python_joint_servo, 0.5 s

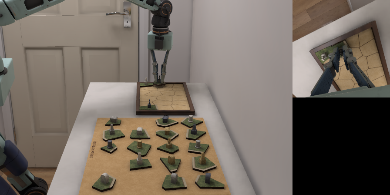R joints -18 65 9 50 -8 66 -46, 653 244 50, -1 0 -100, 95 -32 -1, 11. Torso joints 367. Base. Camera 331 -1270 553, 16 92 -36, 99 -17 1
arm.servo_j([-0.309, 1.129, 0.151, 0.879, -0.145, 1.149, -0.806])
arm.gripper.move(0.011)
torso.move(0.367)
base.move(0.000, 0.000, 0.000)

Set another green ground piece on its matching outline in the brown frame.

arm.servo_j([-0.314, 1.134, 0.148, 0.891, -0.149, 1.122, -0.799])
arm.gripper.move(0.009)
